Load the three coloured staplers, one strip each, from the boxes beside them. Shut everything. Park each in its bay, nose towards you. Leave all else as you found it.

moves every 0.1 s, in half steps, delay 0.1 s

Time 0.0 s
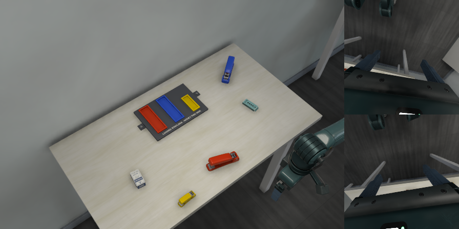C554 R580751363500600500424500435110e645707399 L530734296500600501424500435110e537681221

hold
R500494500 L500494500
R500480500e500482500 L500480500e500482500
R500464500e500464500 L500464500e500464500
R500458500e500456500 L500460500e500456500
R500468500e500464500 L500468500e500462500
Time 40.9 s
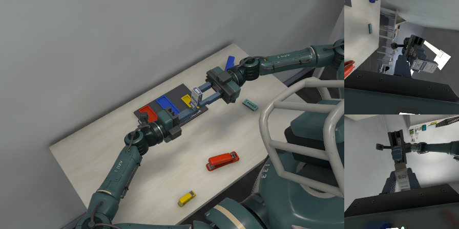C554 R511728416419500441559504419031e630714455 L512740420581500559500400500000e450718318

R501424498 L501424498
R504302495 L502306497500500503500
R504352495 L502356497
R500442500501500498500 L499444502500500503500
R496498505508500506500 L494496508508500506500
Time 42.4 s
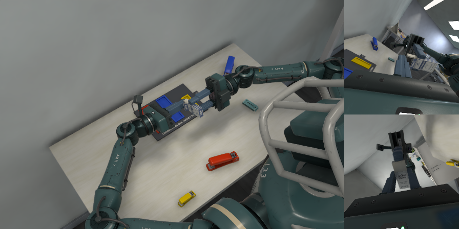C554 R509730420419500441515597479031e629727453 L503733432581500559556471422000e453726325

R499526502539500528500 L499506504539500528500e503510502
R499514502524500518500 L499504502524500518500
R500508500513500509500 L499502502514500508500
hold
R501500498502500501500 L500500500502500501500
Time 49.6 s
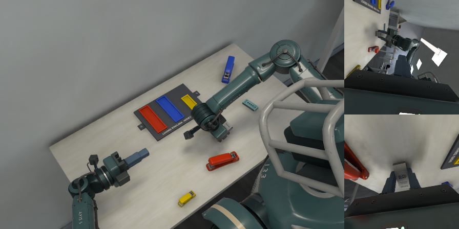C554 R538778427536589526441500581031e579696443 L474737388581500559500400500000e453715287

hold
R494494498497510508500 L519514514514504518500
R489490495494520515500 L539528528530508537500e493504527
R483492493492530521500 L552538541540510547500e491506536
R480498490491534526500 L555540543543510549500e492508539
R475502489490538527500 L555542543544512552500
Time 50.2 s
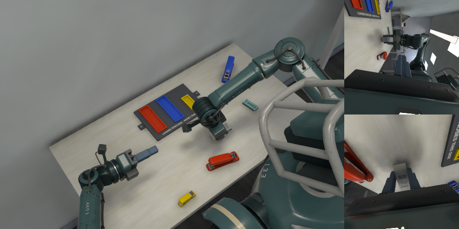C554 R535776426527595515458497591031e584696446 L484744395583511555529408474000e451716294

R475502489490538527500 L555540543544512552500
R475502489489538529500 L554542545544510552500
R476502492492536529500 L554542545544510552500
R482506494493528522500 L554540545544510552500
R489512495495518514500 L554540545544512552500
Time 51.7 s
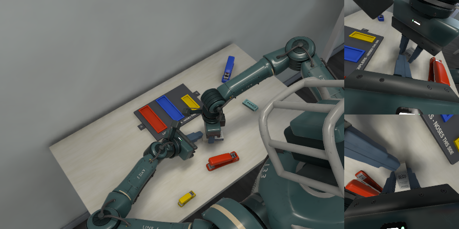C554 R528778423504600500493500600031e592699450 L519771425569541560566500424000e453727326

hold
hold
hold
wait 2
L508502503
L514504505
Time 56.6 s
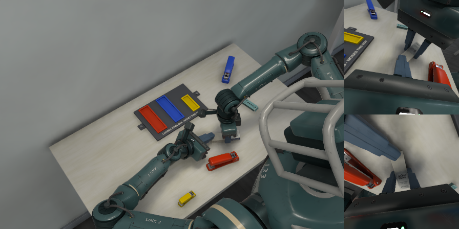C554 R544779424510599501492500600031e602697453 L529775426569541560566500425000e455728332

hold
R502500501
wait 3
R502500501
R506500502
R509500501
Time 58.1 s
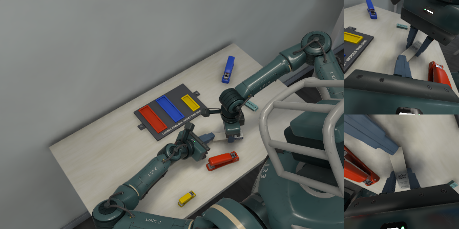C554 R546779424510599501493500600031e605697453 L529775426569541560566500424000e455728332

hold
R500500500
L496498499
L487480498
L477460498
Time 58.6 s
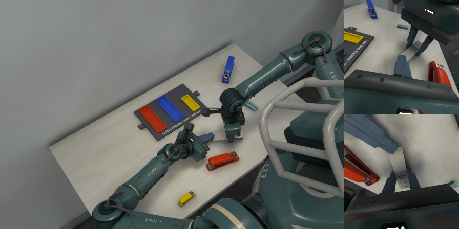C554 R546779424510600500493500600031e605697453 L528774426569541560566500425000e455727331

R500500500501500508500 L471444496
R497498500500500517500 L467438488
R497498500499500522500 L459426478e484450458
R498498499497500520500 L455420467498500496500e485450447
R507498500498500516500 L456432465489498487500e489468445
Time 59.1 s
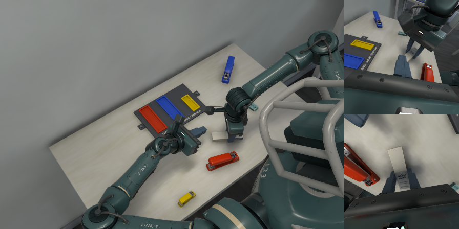C554 R546779424496600500493500600031e612697455 L518756421569541560566499425000e451716321

R514498501499500512500 L459452468479494475500e494490451
R520498503 L464470468468492462500
R524498501500500503500 L464480468460490453500
R522498501501500506500 L465488470458490449500
R519498501499500509500 L464492471456490448500
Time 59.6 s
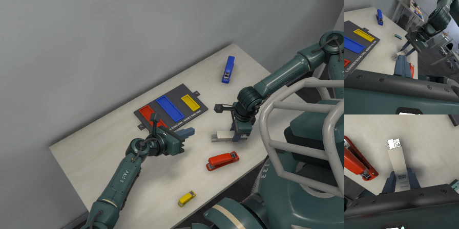C554 R551778425489599500493500600031e621698455 L508748413577532555563456436000e450716310

R512496501498500516500 L464492471456488448500
R507494500498500516500 L466492472458488449500
R514498501500500507500 L466492472456488448500e502502477
R523502502500500493500 L464492474456490448500e502500477
R528506503501500488500 L464492474456490448500e502498477
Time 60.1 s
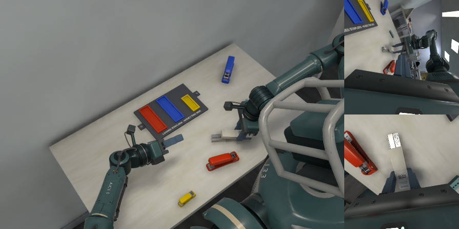C554 R555777425482598499493500600031e630699454 L498746405583514554536412468000e450717303

R526506502501500486500 L464494474458490449500
R517504500 L467492478460490453500
R509502501500500493500 L470494480465490460500
R504500501 L482496487479494475500
L494500495
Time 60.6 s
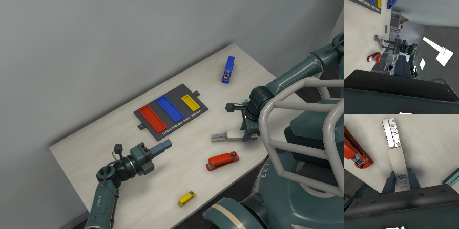C554 R559778425490600499493500600031e630698454 L490744399581500559500400500000e451717297

hold
hold
hold
R500478500496502502500 L500500500500500500539
R498458499490506503500e524482495
R478452496472516502500e512486497
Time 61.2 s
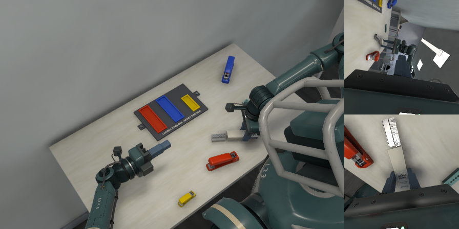C554 R559775425489599497494502600031e632697454 L490745400581500559500400500006e451717297

R451458492453526500500
R431460489439532502500
R425460487435534507500
R427460488435536512500
R427460488437536516500
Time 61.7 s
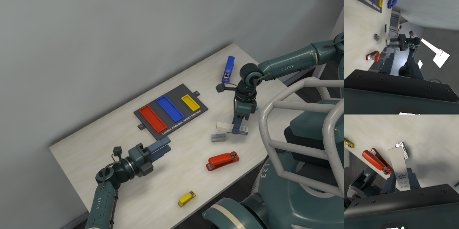C554 R544764423481588457517546587031e628702455 L490744399581500559500400500039e451717297

R425460490439536520500
R425462490439536525500 L502500501
R427460491443538530500 L515500511
R429460492446538533500 L532500521
R428458494448538537500 L548500533
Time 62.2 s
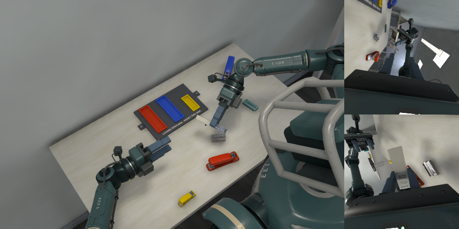C554 R525754420447548430524587542031e629717454 L492744401581500559500400500039e451718299

R432460495452538539500 L553500539
R444466496460532535500 L548498535
R460474498470524528500 L535498523
R471484499481518519500 L521500515
R484492498490510510500 L511502508
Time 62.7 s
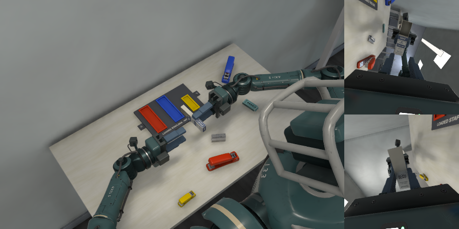C554 R510745420421505439503600503031e629735450 L504744409581500559500400500039e450720306

R494496498496504505500 L505500504
hold
hold
R500500500
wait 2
L515500511e499498514
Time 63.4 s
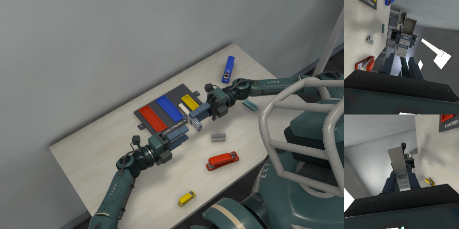C554 R509744419419500442500600500031e629737449 L505744410581500559500400500039e450721307

L529500521e500502527
L536500526e501506533
L532500524e502506528
L531500522
L527500520
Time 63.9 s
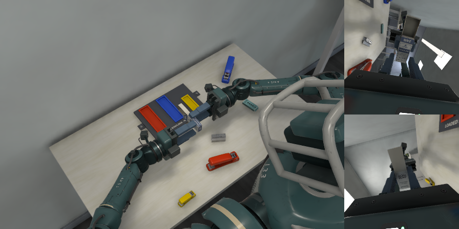C554 R509744419419500442500600500031e629737449 L512744416581500559500400500039e451722314

L516500512
L505500504
hold
L500500500500500500491
hold
hold
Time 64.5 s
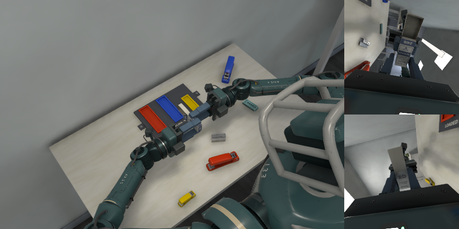C554 R509744419419501442500600500031e629737449 L515744417581500559500400500031e451722316

hold
hold
hold
R500500500500500500508
hold
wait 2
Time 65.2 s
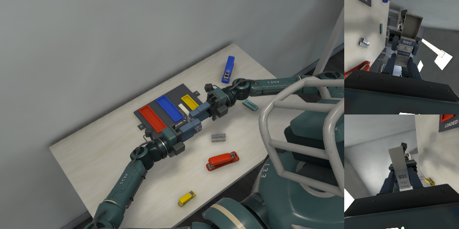C554 R509744419419501442500600500039e629737449 L515744417581500559500400500031e451722316

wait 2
R519500514 L484502488499502502500
R539500528502500501479 L469506475496508505500
R552504533510498497500 L464514471491520519500
R553510529521496491500 L472522474486532529500
R549516521532494486500 L474530478482542539500
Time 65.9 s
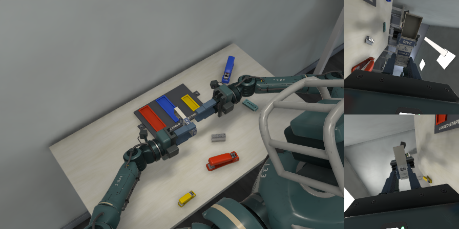C554 R517745425419504441502600505023e637733449 L509746413586509551508400504031e450716315

R541520512540494482500e529436511 L475534477481548543500
R529520504539494484500e517442510 L477530481484544543500
R523516502535494486500 L482526484489538539500
R527522500540490482500 L485522487494532532500e512466548
R536526502552486476500 L485520489496530529500e513470544
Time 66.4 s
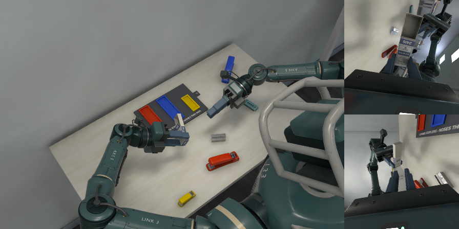C554 R526750427425534443514592537018e642719451 L504754408588545514545411507031e452704329

R540528502557482473500 L483524485498536533500e516470546
R539526504554480473500 L482528484500540540500e519466549
R534522505543484479500 L482524487501536536500e517472537
R526516504533486482500 L485518489503528530500e514474528
R529518501534482478500 L485520489506530529500
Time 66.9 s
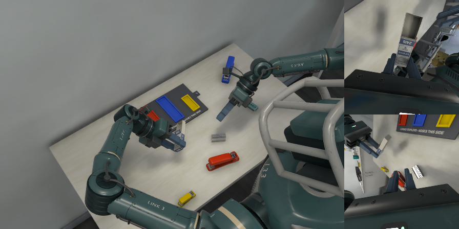C554 R535756428443571457521562575018e641706452 L500760404571570489569428490031e456697340

R536520502541474471500 L482526487508538536500
R545524503546468467500 L479530485514544542500
R550524507547466463500 L479532482520550544500
R548524505547464460500e448454504 L477532483524550542500
R544524505542464459500e434456502 L476534485526550542500
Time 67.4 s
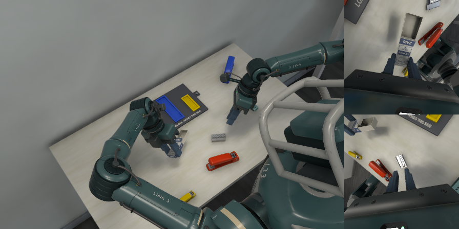C554 R546762429475595480510524597018e631696454 L495767400535591479579459455031e459689344

R528526498535470466500 L476534485530550540500
R510526493523480475500 L481534486532548534500
R491526486512490487500 L485536489527536524500e490506480
R479526482 L490540493517524517500e490518490
R477524481 L495536496509512509500
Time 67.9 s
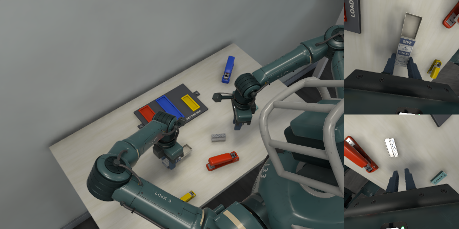C554 R550769427500600500493500600018e616692454 L490776397501600496561497421031e458687340

R479520485500500500500 L498524499
R485514489 L500514500
R490508493
hold
hold
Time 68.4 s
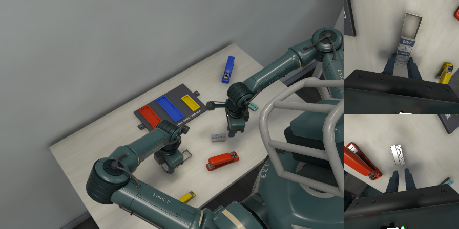C554 R546773424500600500493500600018e611694454 L490780397498600499559500419031e458689341

hold
hold
hold
L500502500500500500508
hold
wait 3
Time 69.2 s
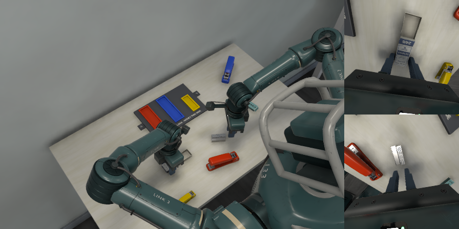C554 R546773424500600500493500600018e611694454 L490780397498600499559500419039e458689340

hold
R504518498 L497478500
R508532493 L492452497
R509538491 L467440478
R508534493 L437446454e475492415
R505528496 L413462436e469512390
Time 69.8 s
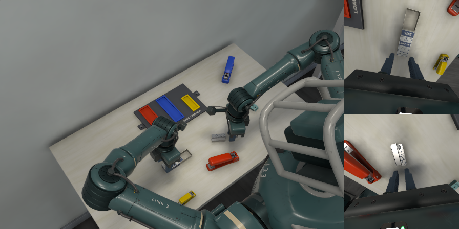C554 R548779423500600500493500600018e611697454 L483770392498600499559500419039e455685330

R501520498 L405474430
L405480430e483530388
L405480433e490538399
L418484443e497530419
L437488454e503518442
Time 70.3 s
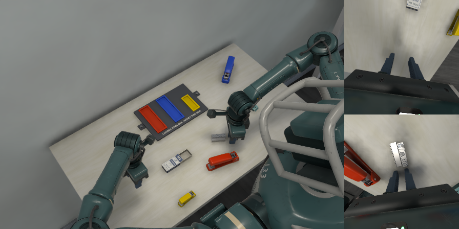C554 R548781423500600500493500600018e610698454 L459764374498600499559500419039e451693302

L466494475e503508472
L486498492e501500491
hold
hold
R497496500500498500500
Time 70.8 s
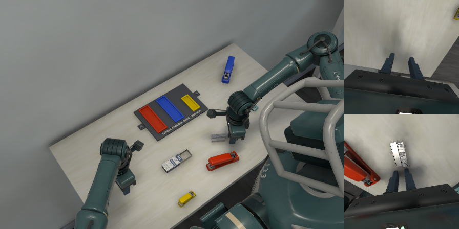C554 R548781423500600500493500600018e610698454 L454763371498600499559500419039e452693298

R491488499
R481486499
R471490499
R468496499
R468498496
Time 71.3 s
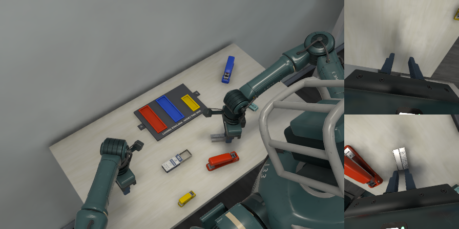C554 R542779422500600500492500600018e606698454 L454763371498600499559500419039e452693298

R468500496
R467500498
R467500498
R467500498e473494493
R468500496
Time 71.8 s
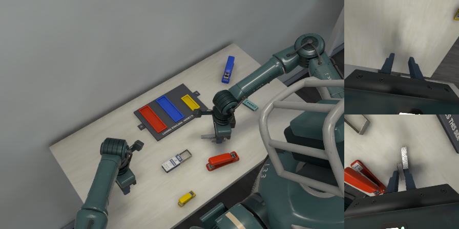C554 R534779422500600500492500600018e598698452 L454763371497600499559500419039e452693298

R474500498
R503500500
R535500503
R551500505
R551500505
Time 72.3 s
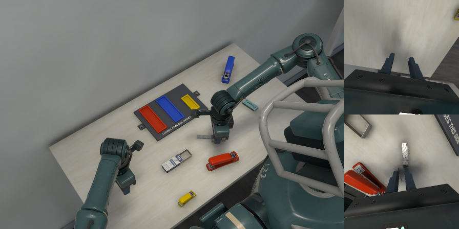C554 R537779422500600500492500600018e601697453 L454763371498600499559500419039e452693298

R532500501
R512500501
hold
R500500500500500500497
R500500500500500500496
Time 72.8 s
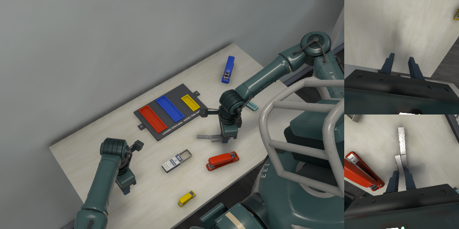C554 R541779422500600500492500600015e604697453 L454763371498600499559500419039e452693298

R500500500
R500500500500500500497
hold
hold
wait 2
R494482498500496500500
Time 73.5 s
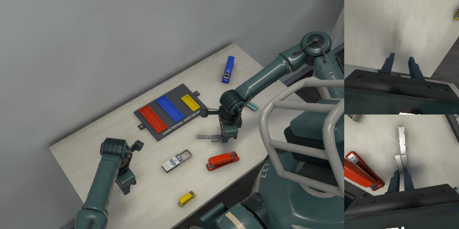C554 R541779422500600500492500600012e604697453 L454763371498600499559500419039e452693298

R483466493500490500500
R453470480500474500500
R422486468500456500500
R402496458500446500500
R402500458500444500500
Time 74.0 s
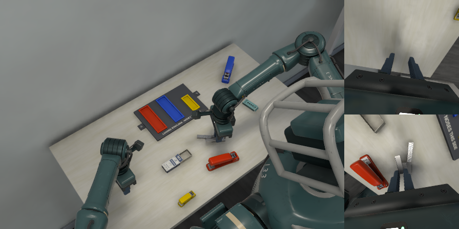C554 R529774417500600500469500595012e591697449 L454763371497600499559500419039e452693298

R420500467500456500500
R445500477502468501500
R467500488502482501500
R482500494500490500500
R492500497
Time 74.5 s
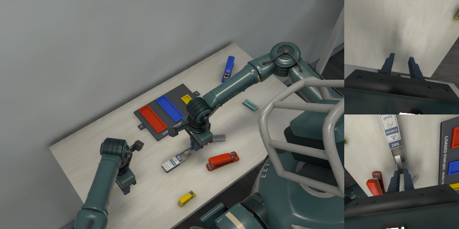C554 R513774411500600500442500581012e578699443 L454763371497600499559500419039e452693298

hold
hold
hold
hold
R497502500508500489500
R496504499517498477500
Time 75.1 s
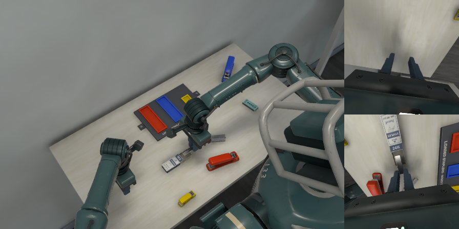C554 R513774410501600500441500581012e576699442 L454763371498600499559500419039e452693298

R495506496521498471500
R497504498521500471500
R494504495517500477500
R489506492511500485500
R485506489
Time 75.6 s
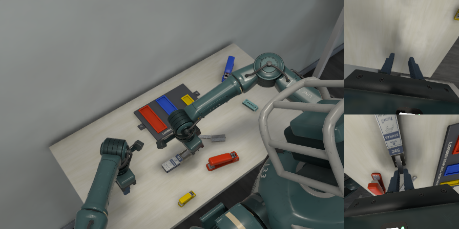C554 R511775409523596517440500580012e563699430 L454763371498600499559500419039e452693298

R484506488
R485504489
R488504489
R494502495
R497502498500500500506
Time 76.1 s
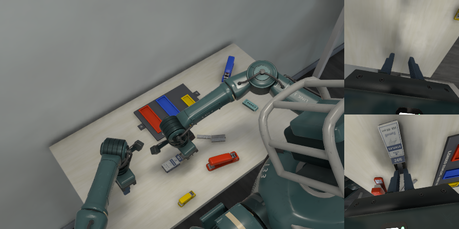C554 R508776407525595518441500580012e559701427 L454763371498600499559500419039e452693298

hold
R500500500
hold
hold
hold
R511486505500502500500
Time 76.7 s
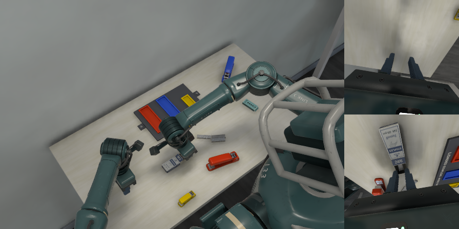C554 R508776407525595518441500580018e559701427 L454763371498600499559500419039e452693298

R527476514499506504500e526472526
R553482526497518510500
R576496536494530518500
R588504542492538521500
R594504544492542521500
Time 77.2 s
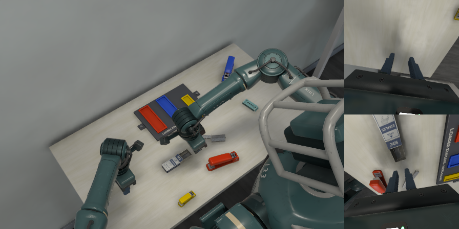C554 R520774413518598512454498589018e576695441 L454763371498600499559500419039e452693298

R597504544492542521500
R592502540490540520500
R574502532493532517500
R552502523495524511500
R529502514497514508500e549496508
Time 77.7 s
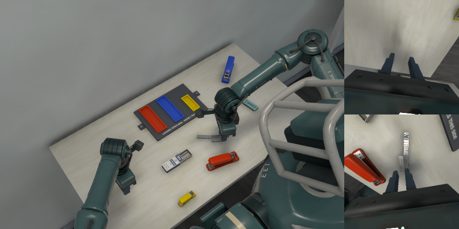C554 R542774423502600501487499599018e606694453 L454763371498600499559500419039e452693298

R516500509498508503500
R508500503
hold
hold
hold
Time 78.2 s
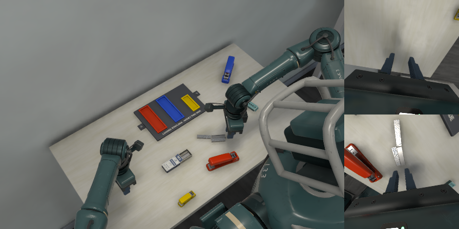C554 R545774424500600500492500600018e610694454 L454763371498600499559500419039e452693298

hold
R505514506
R509526511
R506530512
R498526506
R489516502
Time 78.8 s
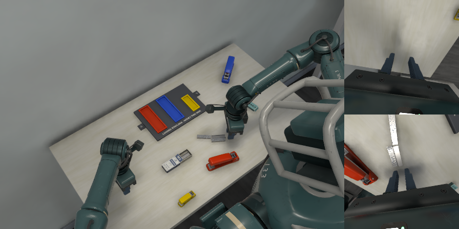C554 R546780426500600500492500600018e610697454 L454763371498600499559500419039e452693298

R480506497
R475500497
R477500498
hold
R497500500
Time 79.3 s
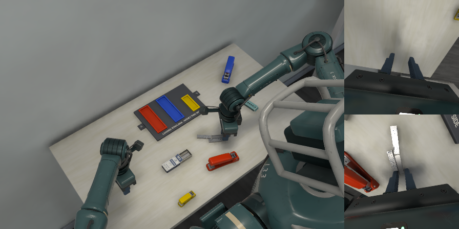C554 R541781426500600500492500600018e605698454 L454763371498600499559500419039e452693298

hold
R502500501502500501497
R502500501502500501496
hold
R500500500500500500497
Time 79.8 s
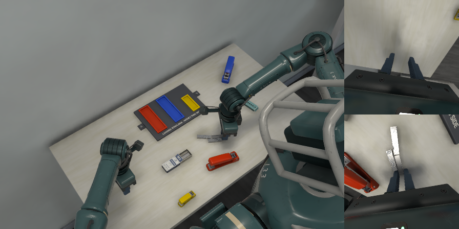C554 R541781426500600500492500600014e606697454 L454763371498600499559500419039e452693298

hold
hold
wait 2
R495476496500498500500
R484456491500492500500
R450462473500474500500
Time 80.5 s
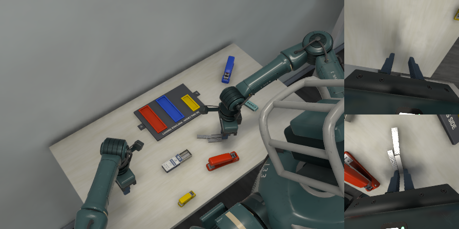C554 R540776425500600500489500599012e605695453 L454763371498600499559500419039e452693298

R419482455498456499500
R397496444498446499500e390504464
R397498444500444500500e396508459
R417500454502454501500
R442500467500468500500
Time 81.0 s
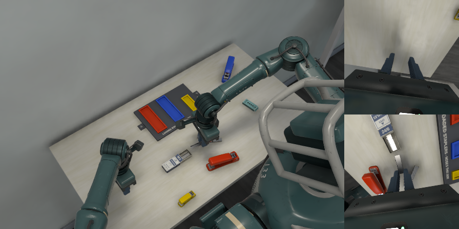C554 R517774412500600500449500586012e582697445 L454763371498600499559500419039e452693298

R464500481500482500500
R480500490499490502500
R491500496
hold
hold
